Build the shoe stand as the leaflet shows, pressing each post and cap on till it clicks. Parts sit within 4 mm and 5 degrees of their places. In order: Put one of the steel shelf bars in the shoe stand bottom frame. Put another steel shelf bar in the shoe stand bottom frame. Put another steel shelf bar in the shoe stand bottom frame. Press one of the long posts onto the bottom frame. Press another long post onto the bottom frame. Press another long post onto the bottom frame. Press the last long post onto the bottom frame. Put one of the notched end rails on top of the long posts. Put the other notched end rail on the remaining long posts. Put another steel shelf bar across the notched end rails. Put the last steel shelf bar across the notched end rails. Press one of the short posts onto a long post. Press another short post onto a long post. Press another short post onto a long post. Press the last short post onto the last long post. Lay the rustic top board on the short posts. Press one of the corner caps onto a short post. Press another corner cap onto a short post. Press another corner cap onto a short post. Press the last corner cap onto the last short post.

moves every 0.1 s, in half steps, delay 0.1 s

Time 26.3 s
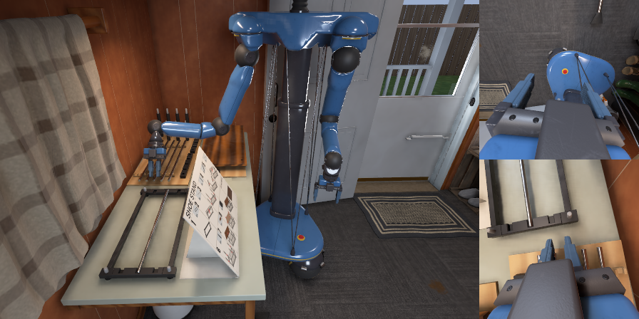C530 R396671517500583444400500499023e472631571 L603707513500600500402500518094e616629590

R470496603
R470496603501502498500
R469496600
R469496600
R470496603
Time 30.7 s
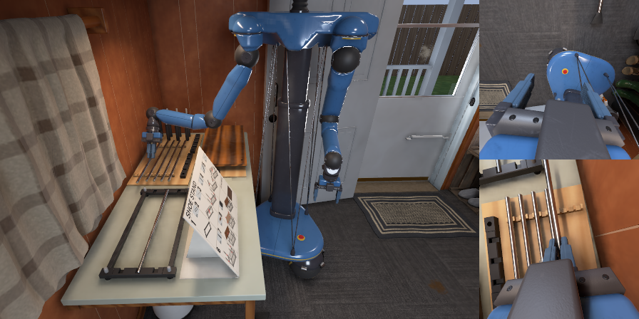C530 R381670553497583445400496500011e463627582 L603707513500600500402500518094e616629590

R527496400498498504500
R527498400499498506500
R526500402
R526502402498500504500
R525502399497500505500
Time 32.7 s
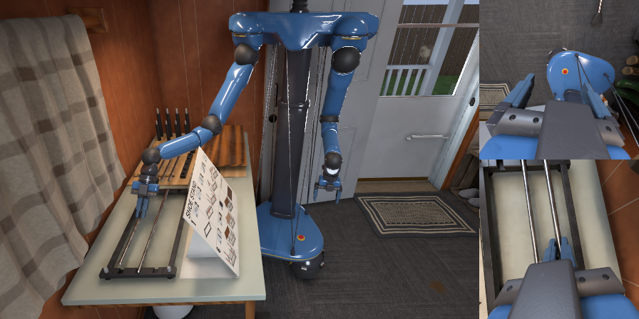C530 R402673445484581444402479498011e465616536 L603707513500600500402500518094e616629590

R498508499
hold
hold
hold
hold
hold
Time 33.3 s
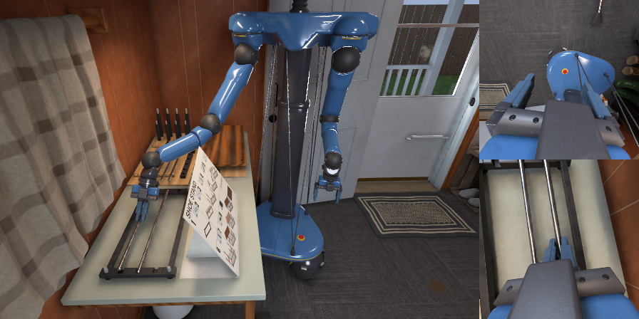C530 R401676444484581444402479498011e464615535 L603707513500600500402500518094e616629590

R498504504
R497510505503500499500
R498510504
R500508500502500501500
R500508500
R501504498
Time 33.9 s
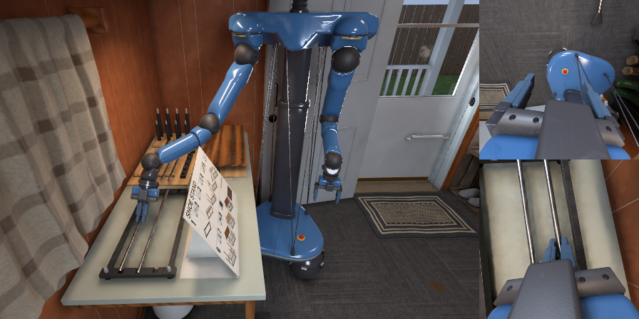C530 R401678445484582445402479498011e464614535 L603707513500600500402500518094e616629590

R500502496
R501502494
R500506496497500501500
R501510498496500500500
R500510500
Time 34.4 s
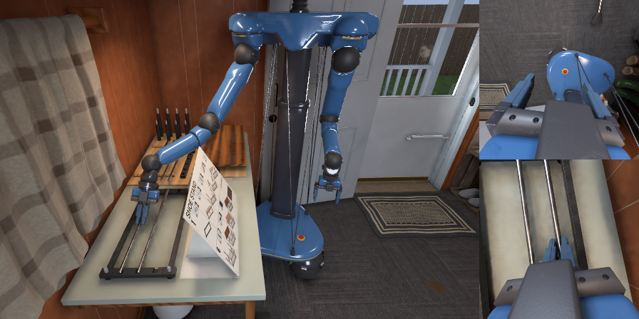C530 R401680444484581444402479498011e463613534 L603707513500600500402500518094e616629590

R499508502
hold
R500502500
hold
hold
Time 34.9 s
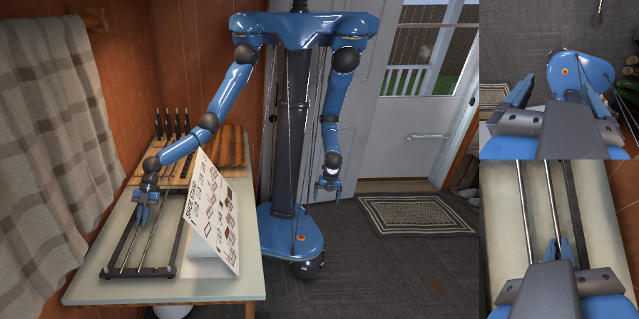C530 R401681444484581444402479498011e463613534 L603707513500600500402500518094e616629590

R500502500498500499518
R500500500
hold
R501498503
R502482514
R505466531
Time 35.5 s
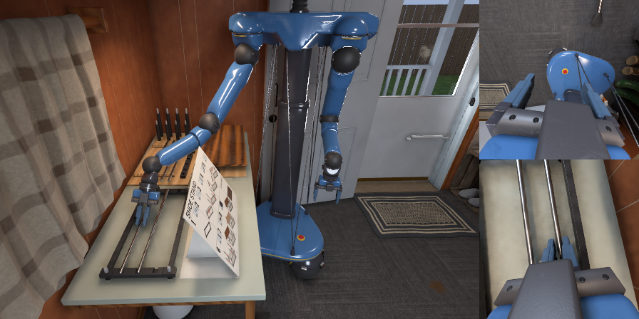C530 R401681444484581443402479498023e463614535 L603707513500600500402500518094e616629590

R505468560500500500500
R502478587
R498486600
R492494607501500498494
R490496608501502498500
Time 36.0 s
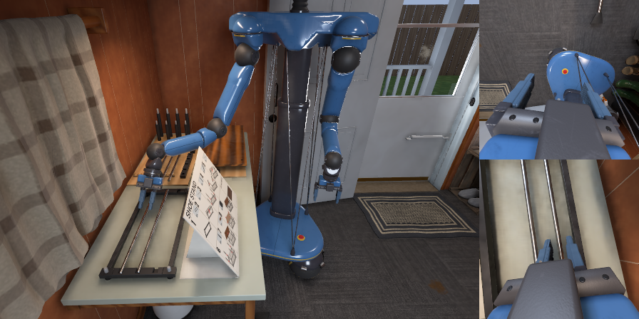C530 R402674463484581443402479498029e471625549 L603707513500600500402500518094e616629590

R490494608
R490492608
R487490609
R487490609501500498500
R488490607
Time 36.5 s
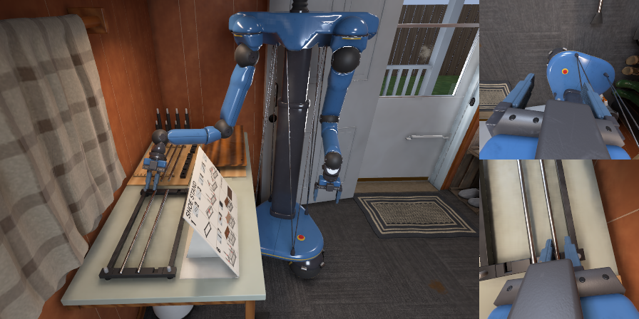C530 R398672493484581444402480499023e477632564 L603707513500600500402500518094e616629590

R488492607
R487492609
R487494609501502498500
R485496608
R486496606
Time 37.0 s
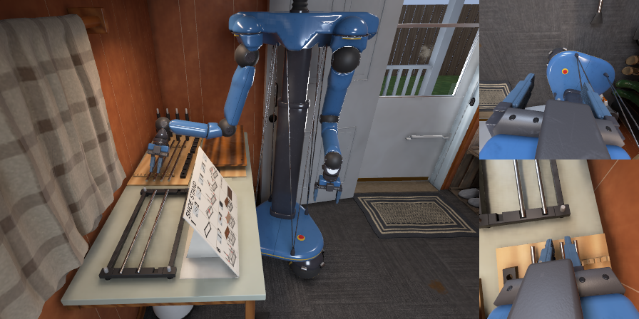C530 R395669523485581444402481500023e481634574 L603707513500600500402500518094e616629590

R485496608
R485498608
R486498606
R486500606501502498500
R483500607
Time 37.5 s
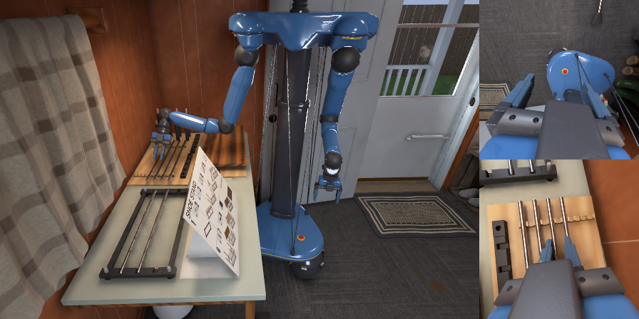C530 R391669553485581444402481500023e478634582 L603707513500600500402500518094e616629590

R485500603
R487500595
R491500571
R493500543
R496500522
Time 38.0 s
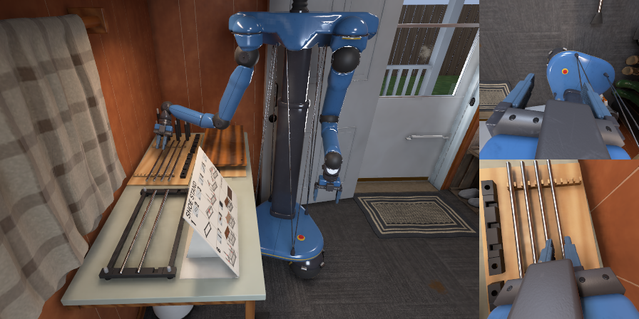C530 R387669579485581444402482501023e472631590 L603707513500600500402500518094e616629590

R499500513
R500500504
hold
hold
hold
hold
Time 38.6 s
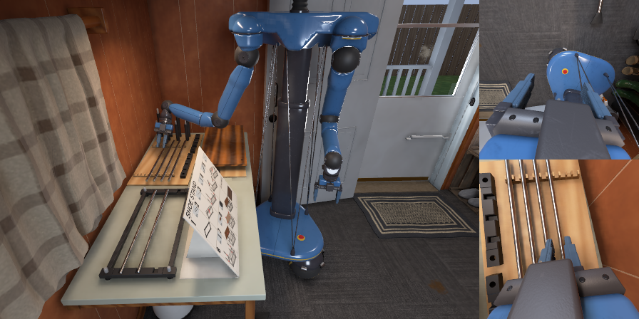C530 R386669583485582444402482501023e471630591 L603707513500600500402500518094e616629590

R497516488
R494534475
R494540471501500498500
R493540472
R494536475500502500500
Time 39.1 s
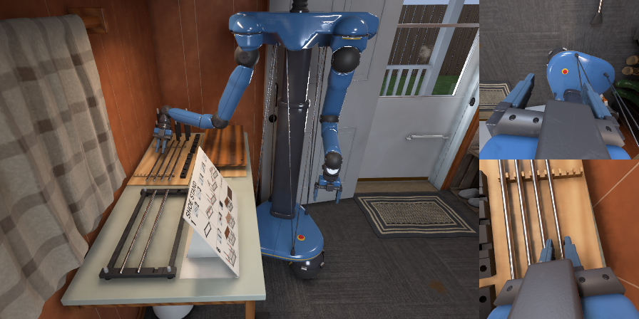C530 R385676577486582444401483500023e471631590 L603707513500600500402500518094e616629590

R495528482
R496514489
hold
hold
R502498501500500500477
hold
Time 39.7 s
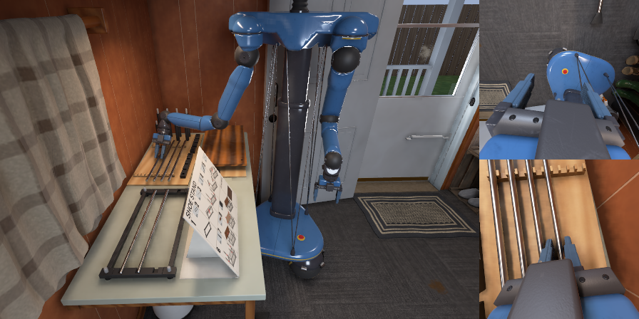C530 R384681574485582444401483501023e470631588 L603707513500600500402500518094e616629590

R500500500
hold
hold
hold
hold
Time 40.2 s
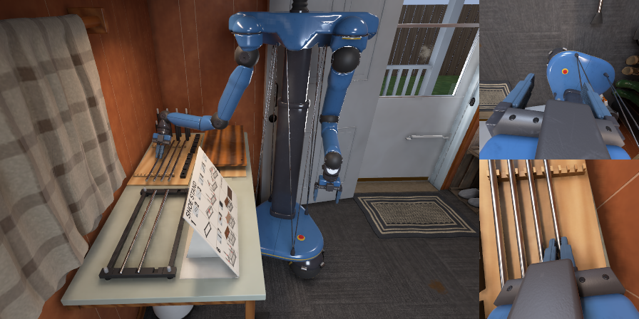C530 R384681574485582444401483501011e470631588 L603707513500600500402500518094e616629590

hold
R500480500
R502460496
R509456476499500497500
R517462448500498496500
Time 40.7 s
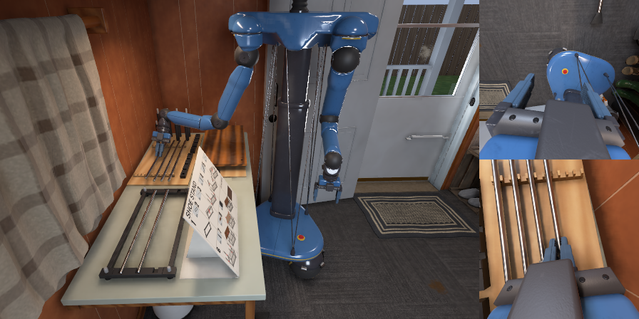C530 R384677574485582445401483501010e471631588 L603707513500600500402500518094e616629590

R525474423499498493500
R532486407500500491500
R533490401501500489500
R533490401499498488500
R533492401498498490500
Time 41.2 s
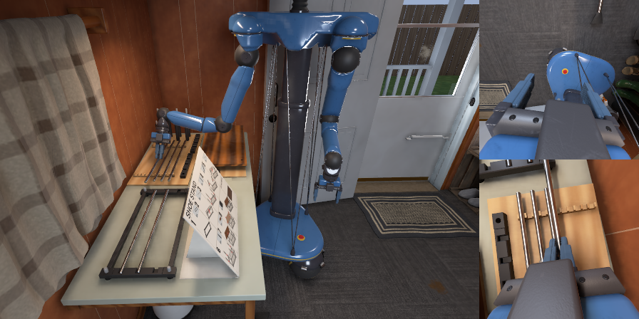C530 R391670552491583445400490501010e476633581 L603707513500600500402500518094e616629590

R533494401498500490500
R535494401498500490500
R533494401498498490500
R533496401498498490500
R533498401501498489500
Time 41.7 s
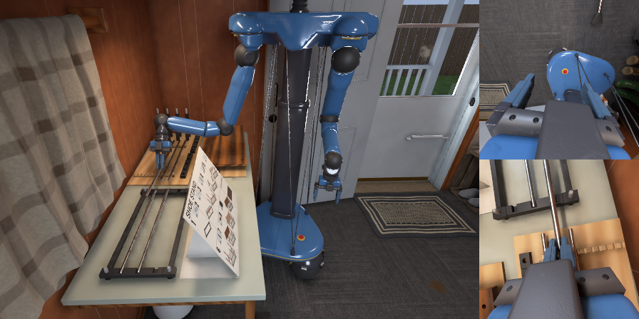C530 R401669525500583444400500500011e478634574 L603707513500600500402500518094e616629590

R533498401501500489500
R533498401498500490500
R533500401498498490500
R533502401498498490500
R533500401500500491500
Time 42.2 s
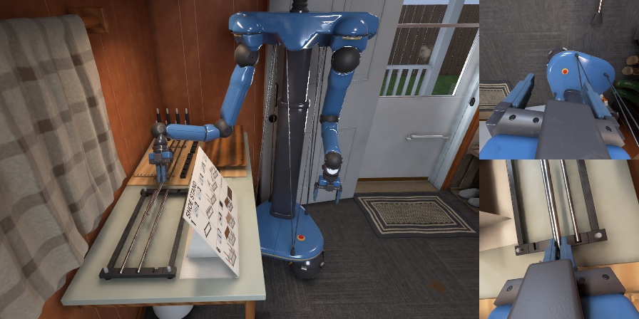C530 R411669496509583445401510499011e476632565 L603707513500600500402500518094e616629590

R533500401500500491500
R533500401498500490500
R533502401499500488500
R532502402501498489500
R532502402500498491500
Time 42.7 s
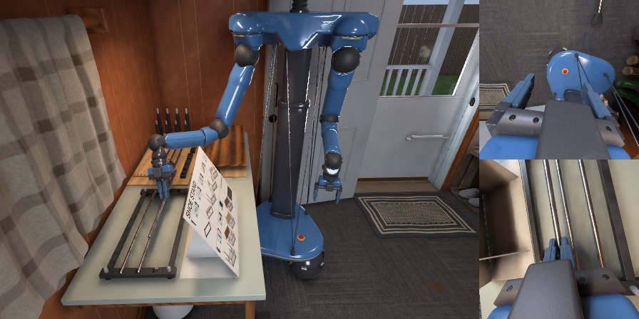C530 R420670468517582445402520499011e472627552 L603707513500600500402500518094e616629590

R530504408497500492500
R526510420499500493500
R516518450500500496500
R507522479
R500518496
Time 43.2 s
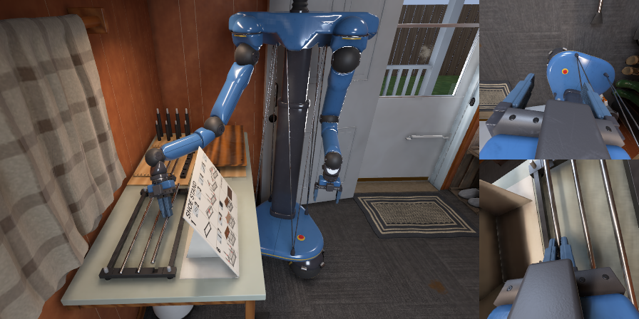C530 R428673446524580445404527498011e468618537 L603707513500600500402500518094e616629590

R498510499
hold
hold
hold
hold
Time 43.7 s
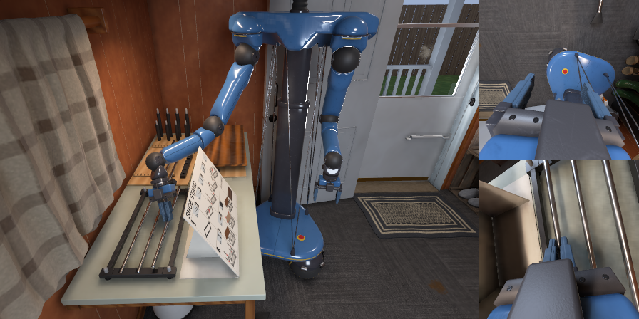C530 R429676445523580445404527498011e467617537 L603707513500600500402500518094e616629590

hold
R501502503503500499500
R502506505
R501508503
R500510500
R500508500
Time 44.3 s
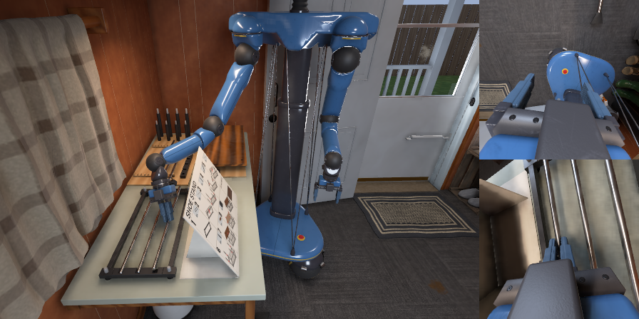C530 R429678445524581446404527499011e467617537 L603707513500600500402500518094e616629590

R500506500
R500504496
R501502494
R500504496
R501508498497500501500
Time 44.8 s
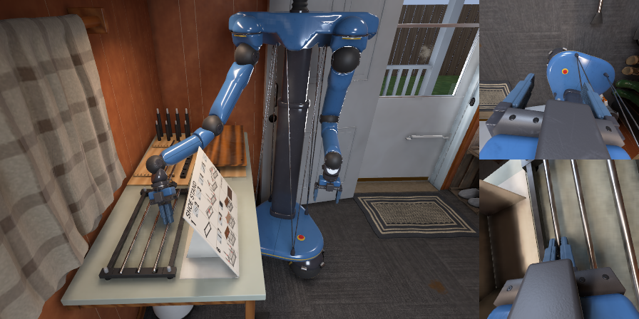C530 R429679445524581446404527498011e466616535 L603707513500600500402500518094e616629590

R501510503
R500510504
hold
hold
hold
R501504503
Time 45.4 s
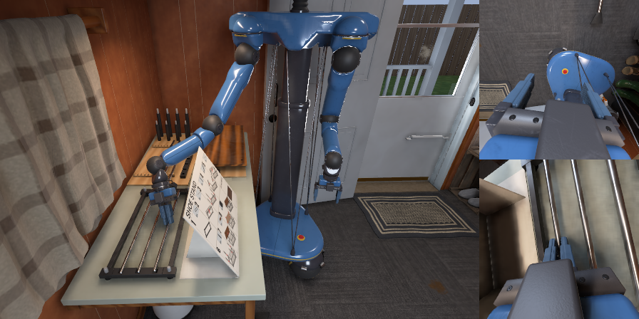C530 R429680445524580445404527498011e466616536 L603707513500600500402500518094e616629590

R500502504
hold
R500500500501500498500
R500502500
R500502500502500501500
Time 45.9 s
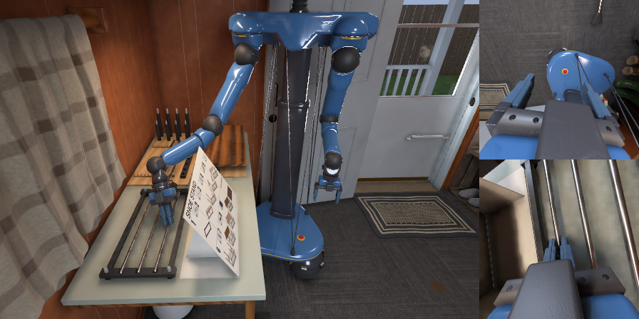C530 R429681445524580446404528498011e466616536 L603707513500600500402500518094e616629590

R499502497
hold
hold
R501502498500500500519
R501500498
hold
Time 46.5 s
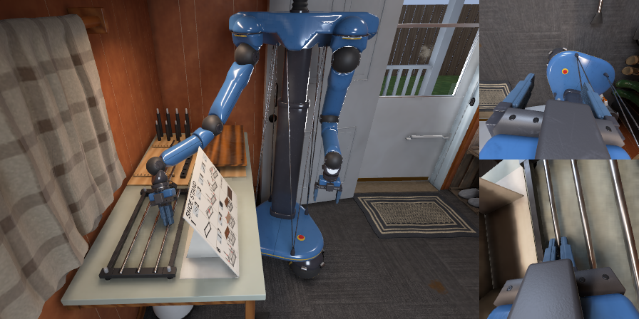C530 R429681445524581446404527498011e466616535 L603707513500600500402500518094e616629590

hold
hold
hold
hold
hold
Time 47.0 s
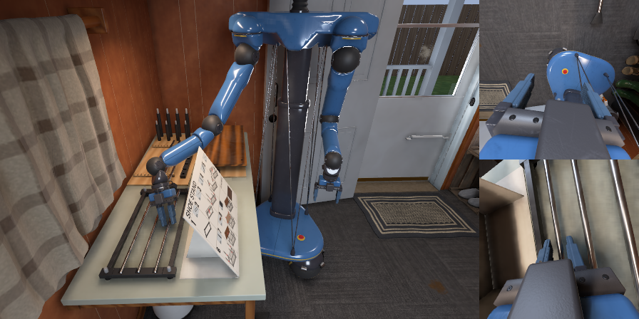C530 R429681445524581446404527498030e466616535 L603707513500600500402500518094e616629590

R499496502
R494480513
R489466528500502500500
R481464551502512501500
R476468570504524502500
R476476581505530504500
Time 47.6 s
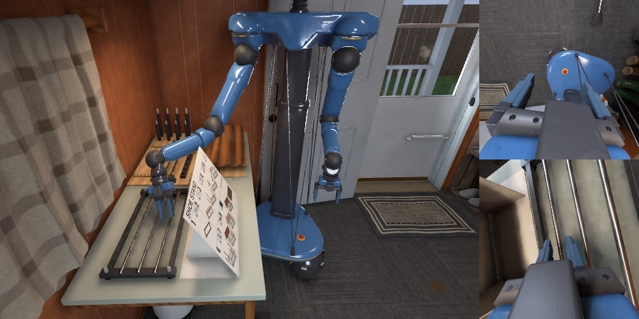C530 R426675451521581446404527502030e468620541 L603707513500600500402500518094e616629590

R475484583505534504507
R473488582505536504500
R475490583505538504500
R476488584505538504500
R479486583505536504500
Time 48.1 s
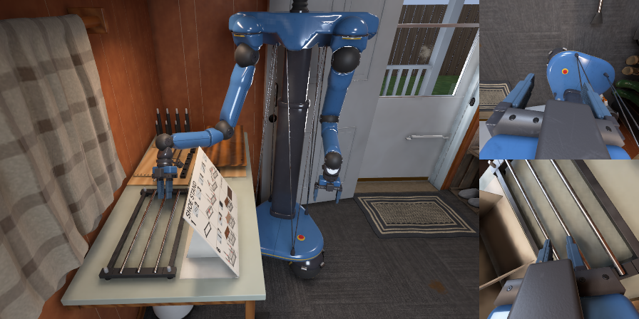C530 R419670474500584446409522535030e479631557 L603707513500600500402500518094e616629590

R482484582505536504500
R483482585505536503500
R485480585505536503500
R487480584505536504500
R489480585505536504500
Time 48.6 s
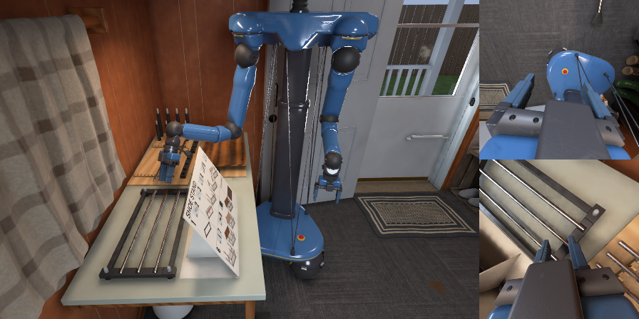C530 R413665498479586453426517565037e489636569 L603707513500600500402500518094e616629590

R491478586505536504500
R491478586506536505500
R491478586506536505500
R494478585505536504500
R495476586505536504500
